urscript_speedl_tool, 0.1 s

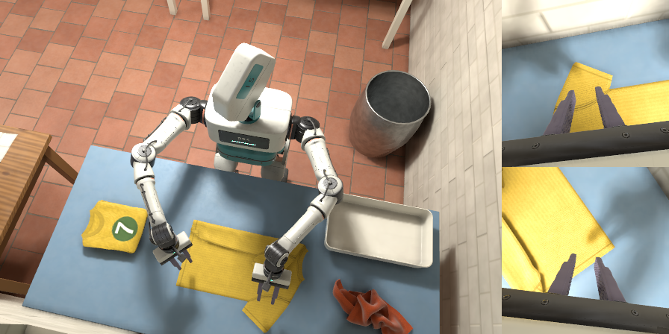R -247 1459 241, 14 97 -20, -83 0 -56, 37. L 68 1436 109, -10 89 -45, -98 0 22, 40. Base. Camera 1536, 1 91 41, 100 -1 0

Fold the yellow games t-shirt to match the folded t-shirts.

speedl(in_tool([0.009, 0.004, 0.001, 0.00, 0.00, 0.00]), a=5) # right
rq_move(181) # right
speedl(in_tool([0.003, 0.004, 0.001, 0.01, 0.05, -0.08]), a=5) # left
rq_move(174) # left
set_base([0.000, 0.000, 0.00])
